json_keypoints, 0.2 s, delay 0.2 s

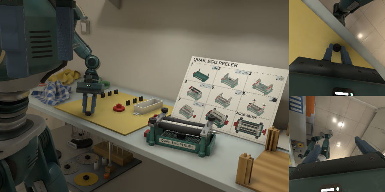R 303 -373 1243, 0 0 -100, 0 -100 0, 110. L 74 409 882, 0 -30 -96, -100 1 0, 26. Base. Camera 481 -707 1304, -14 95 -28, 99 16 4
{"right": {"points": [303.3, -372.5, 1362.9, 303.2, -307.7, 1242.8, 303.2, -437.7, 1243.0]}, "left": {"points": [74.8, 444.7, 996.9, 51.4, 409.6, 882.3, 97.0, 409.0, 882.3]}, "base": [0.0, 0.0, 0.000]}

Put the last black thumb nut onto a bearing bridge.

{"left": {"points": [122.8, 449.5, 1029.2, 124.6, 412.0, 914.8, 143.7, 418.5, 914.7]}, "base": [0.2, 0.1, 0.000]}
